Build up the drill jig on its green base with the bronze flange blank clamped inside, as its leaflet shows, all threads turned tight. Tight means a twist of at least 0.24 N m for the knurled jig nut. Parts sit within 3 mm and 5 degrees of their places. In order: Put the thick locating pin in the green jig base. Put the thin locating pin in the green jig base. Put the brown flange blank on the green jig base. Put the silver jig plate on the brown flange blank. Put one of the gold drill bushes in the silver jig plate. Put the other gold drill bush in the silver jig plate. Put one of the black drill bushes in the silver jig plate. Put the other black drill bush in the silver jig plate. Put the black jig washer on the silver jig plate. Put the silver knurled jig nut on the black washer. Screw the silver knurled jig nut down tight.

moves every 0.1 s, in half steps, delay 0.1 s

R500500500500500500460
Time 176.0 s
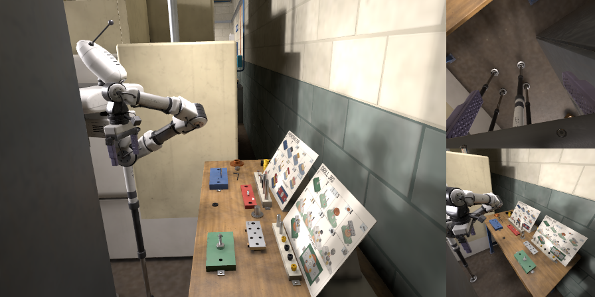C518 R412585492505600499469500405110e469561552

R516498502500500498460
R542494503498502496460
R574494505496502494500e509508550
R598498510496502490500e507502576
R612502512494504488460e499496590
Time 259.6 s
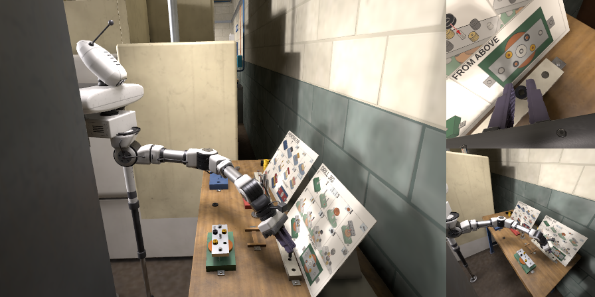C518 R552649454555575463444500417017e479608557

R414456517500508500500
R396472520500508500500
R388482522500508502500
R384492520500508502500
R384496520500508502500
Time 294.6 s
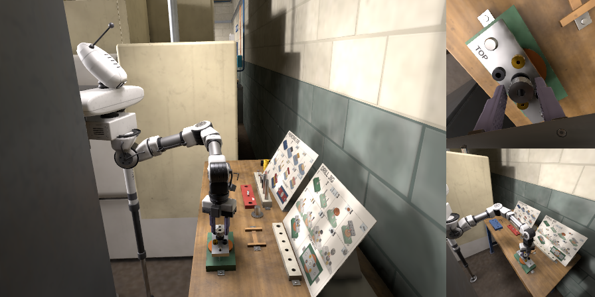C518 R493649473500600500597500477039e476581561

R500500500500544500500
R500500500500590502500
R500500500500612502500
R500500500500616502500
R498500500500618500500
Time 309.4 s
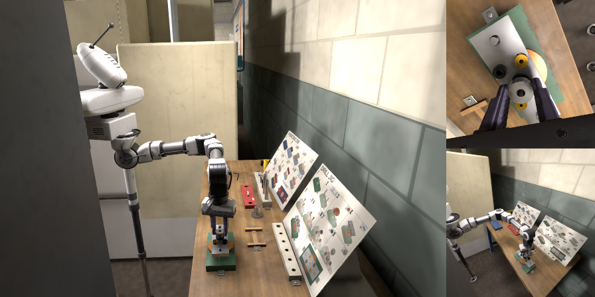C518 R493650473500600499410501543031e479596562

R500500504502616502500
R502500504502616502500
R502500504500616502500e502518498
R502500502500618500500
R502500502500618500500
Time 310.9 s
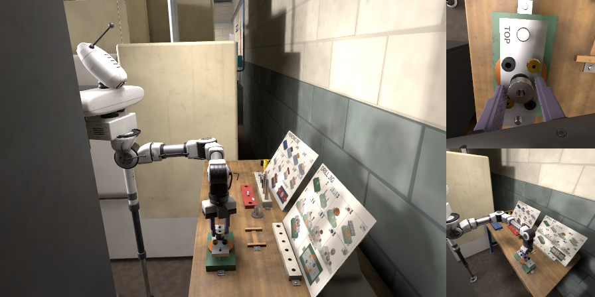C518 R493650473500600500595500531039e480600561

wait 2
R500500500500458500500
R500500500500416500500
R500500500500392500500e500502502
R500500500500390500500
R500500500500390500500
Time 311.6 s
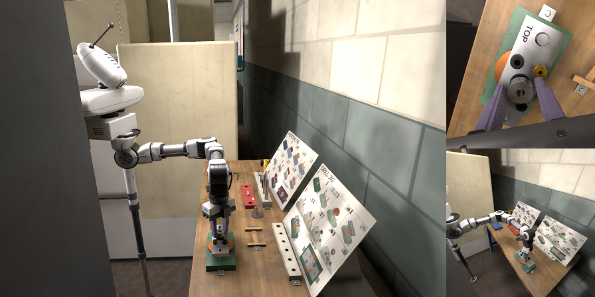C518 R493650473500600500564500577039e479600561

R500500500500392498500
R500500500500392498500
R500500500500390500500
R500500500500390500500
R500500500502390500500
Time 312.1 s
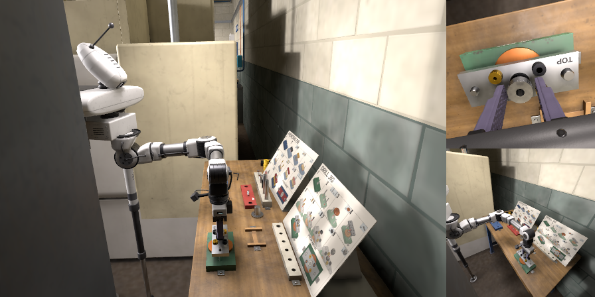C518 R493650473500600500474500597039e479598562

R500500500502392500500
R500500500500392500500
R500500500500392498500
R500500500500390498500
R500500500500390500500
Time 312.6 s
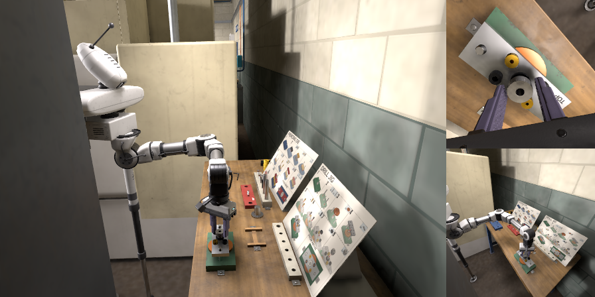C518 R493650473500600500407500536039e479595561

R500500500500390500500
R502500500500392500500e500498500
R500500500500392498500
R500500500500392498500
R500500500500390500500
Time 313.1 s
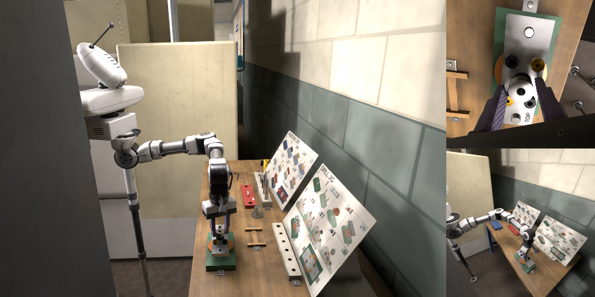C518 R493650473500600500417500444039e479593562

R500500500500390500500
R500500500502398500461
R500500500500436500500
R500498500500484500500
R500500500500544500500
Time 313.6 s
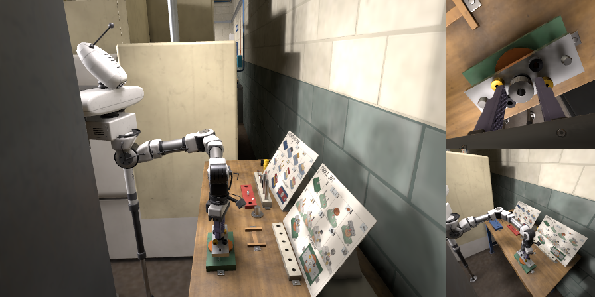C518 R493650473500600500478500402036e478591562

R500500502500588500500
R500500502500610500500
R500500502500616500500
R500500502500616500500
R500500502500616500500
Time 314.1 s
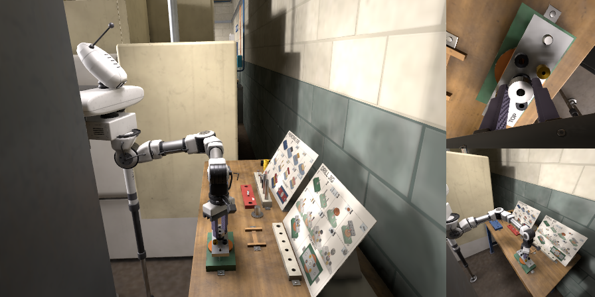C518 R493650473500600500415500448031e479593562

R500500502500614502500
R500500502500614502500
R500500502500614502500e502518500
R500500502500616502500
R500500502500616502500
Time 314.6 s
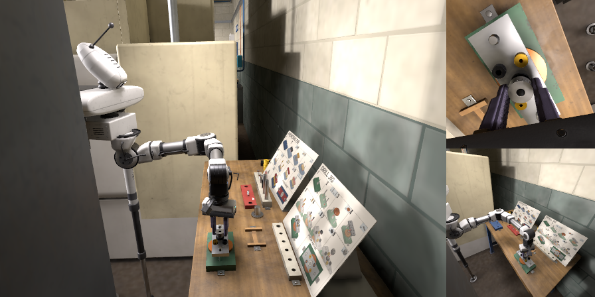C518 R493650473500600500410500543031e479597562

R500500502500616500500
R500500502500614500500
R500500502500610500500
R498500502500586502500
R498500502502560502500
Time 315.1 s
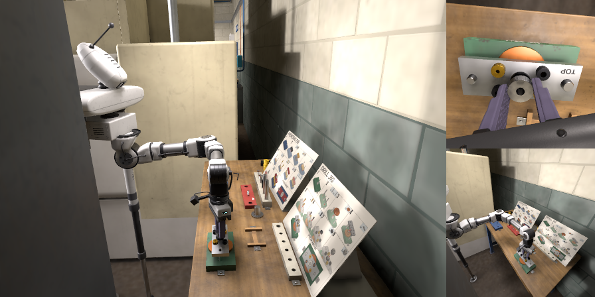C518 R494650473500600499484501599032e479598562

R498500502502538500500
R498500502500524500500
R498500502500514500500
hold
R500500502502502500500
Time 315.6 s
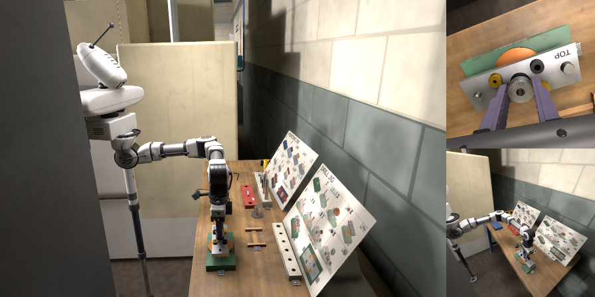C518 R493650473500600499510501600031e479598562

hold
hold
R500500502502528500500
R500500502502552500500
R500500502500546500500
hold
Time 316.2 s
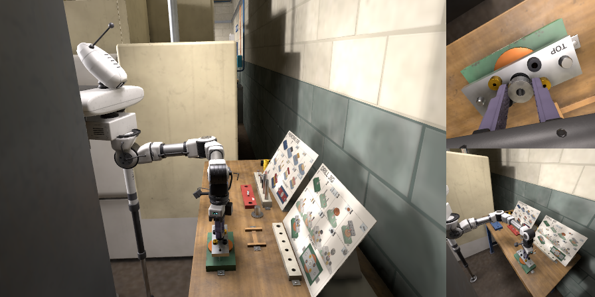C518 R493650473500600500527500596032e479599561

hold
R500500502502502500500
hold
hold
R500500502502512500500
R500500502502522500500
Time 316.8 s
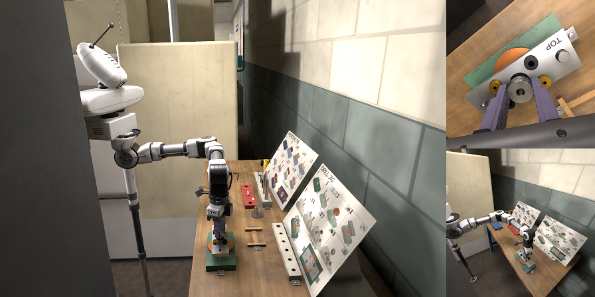C518 R493650473500600500537500593031e479599562

R500500502500520500500
hold
hold
R500500502502500500510
R500500502502500500508
hold
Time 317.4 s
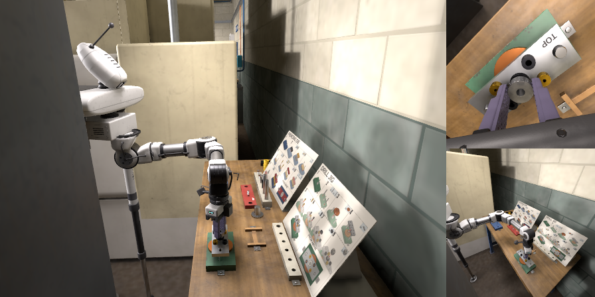C518 R493650473500600500545500589031e479599561

hold
R500498500
R500488498
R500478498
R500478500e500500498
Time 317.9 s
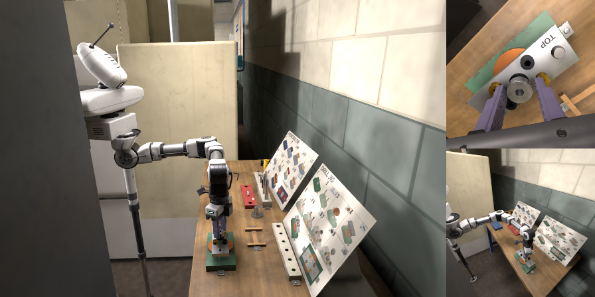C518 R493649473500600501545499589039e479598561

R500484500e500502500
hold
hold
hold
R500500500500500500484
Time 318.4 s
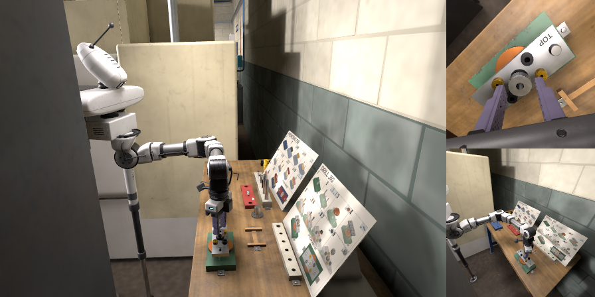C518 R493646473500600500545500589039e479598561

hold
hold
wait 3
R500502500
R500506500
R500510500
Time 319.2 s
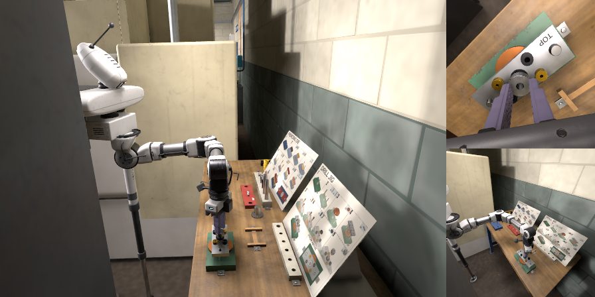C518 R493646473500600500545500589023e479598561

R500512500
R500512500
R500516500
R500518500
hold
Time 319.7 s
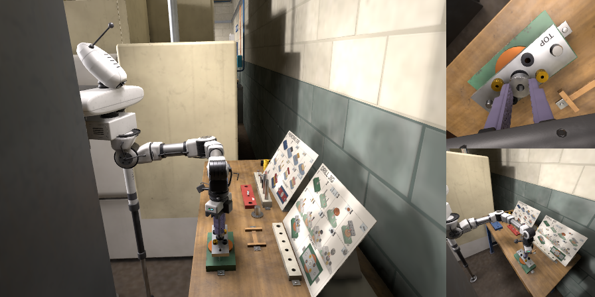C518 R493647473501600500545500589023e479599561

hold
R500526500
R500532500
R500538500502502502500
R500542500502506502500
R500544500502516502500
R500544500502526502500
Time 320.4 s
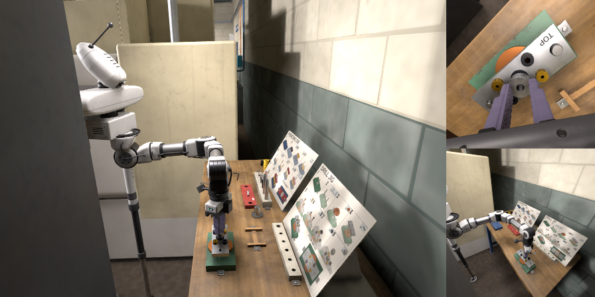C518 R493647473501600499548500588023e479599561

R500544500502532502500
R500544500502532502500
R502544500502524502500
hold
hold
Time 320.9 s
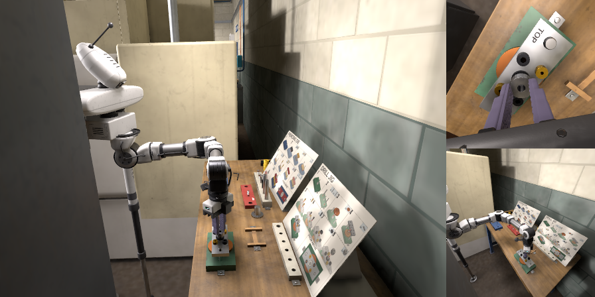C518 R493647473501600499564500577023e479599561

hold
R502544502502512502500
R502544502502520502500
R502544502502518502500
hold
